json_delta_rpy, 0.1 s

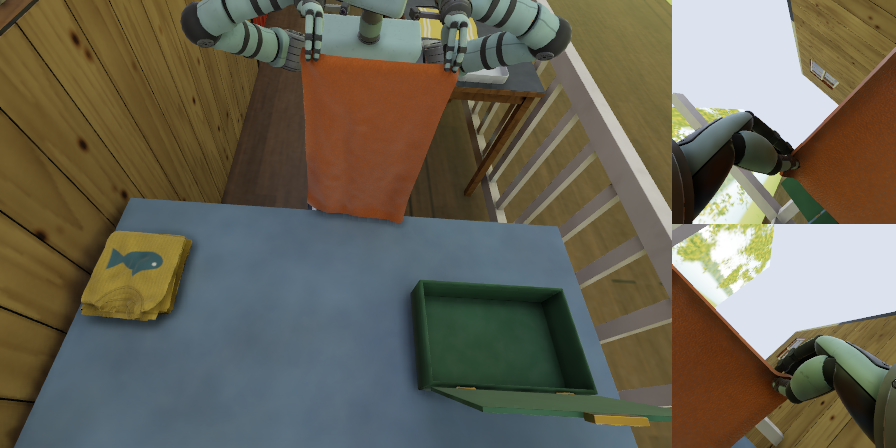R 464 -138 1313, 71 0 -71, 71 5 71, 0, tips 12 36 102, 20 48 105, 4 48 105. L 463 134 1313, 71 -1 -71, -70 1 -71, 0, tips 13 -31 106, 17 -41 105, 2 -41 105. Base. Camera 1093 -86 1697, -53 2 -85, -4 100 5

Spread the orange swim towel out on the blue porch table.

{"right": {"position": {"x": 0.1, "y": -0.5, "z": -0.1}}, "left": {"position": {"x": 0.1, "y": -0.6, "z": 0.0}}, "base": {"forward": -6.1, "left": -26.0, "turn_left": 0.0}}
